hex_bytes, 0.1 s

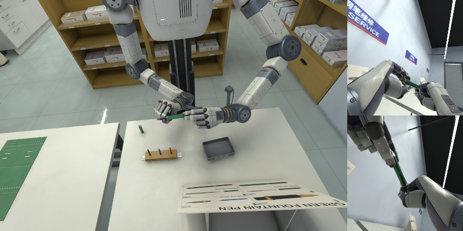R -122 553 427, -57 19 -80, -12 -98 -15, 0, tips 36 62 105, 21 42 63, 6 40 64, -10 38 59, -22 37 55. L -8 514 423, -98 19 9, 20 75 63, 5, tips 14 -35 124, 24 -57 126, 6 -51 124, -10 -42 56, -22 -41 51. Base. Camera 755, -9 76 64, 99 11 0

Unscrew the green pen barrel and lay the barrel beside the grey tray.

8008008008007EA807FFF8008008008008008008008008008008008008008008007FB7FB8058007FD53BFFF800800800800800800800800800800800800800800800800800800
